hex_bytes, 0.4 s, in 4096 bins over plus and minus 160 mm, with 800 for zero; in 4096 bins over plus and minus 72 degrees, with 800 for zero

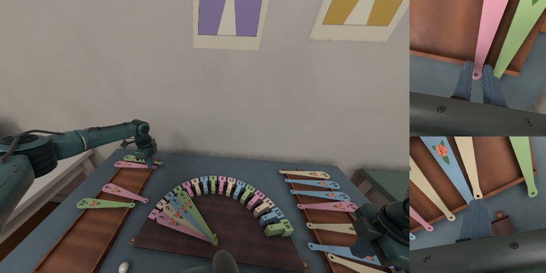R 383 428 122, 1 100 0, -36 0 -93, 0. L -266 491 484, 0 100 0, 12 0 99, 15. Base. Camera 531, 0 56 83, 100 0 0

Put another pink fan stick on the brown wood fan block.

800800800800800800FFF8037FE838800800800C82800800800
